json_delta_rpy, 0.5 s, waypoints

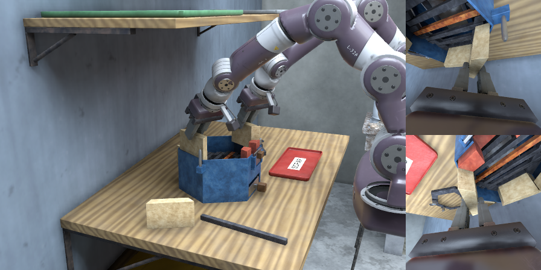R 490 -48 187, 46 -26 -85, 49 87 0, 22. L 577 114 188, 54 -29 -79, 47 88 0, 22. Base. Camera 77 1086 513, 42 -86 -29, -90 -44 -1

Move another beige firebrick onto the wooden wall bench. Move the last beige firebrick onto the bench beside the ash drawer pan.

{"right": {"position": {"x": -17.3, "y": -19.6, "z": 21.4}, "rotation": {"roll": -0.1, "pitch": -0.1, "yaw": -0.1}, "grip": 0.00}, "left": {"position": {"x": 11.9, "y": 20.7, "z": 21.9}, "rotation": {"roll": 0.1, "pitch": 0.0, "yaw": -1.8}, "grip": 0.00}}
